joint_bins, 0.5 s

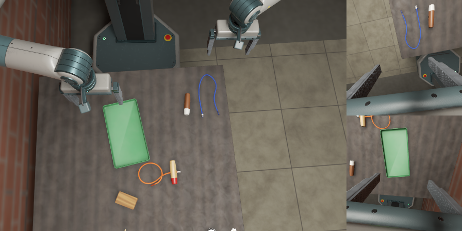R joints 103 18 -88 92 -77 95 -106, 602 -29 1074, 0 0 -100, 0 -100 0, 128. L joints 97 81 -84 133 99 -98 53, 400 413 1008, 0 0 -100, 0 -100 0, 128. Torso joints 684. Camera 913 190 2003, -27 2 -96, 2 100 1

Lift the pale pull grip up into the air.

128 128 128 127 128 128 128 255 123 111 126 120 119 136 136 217 128
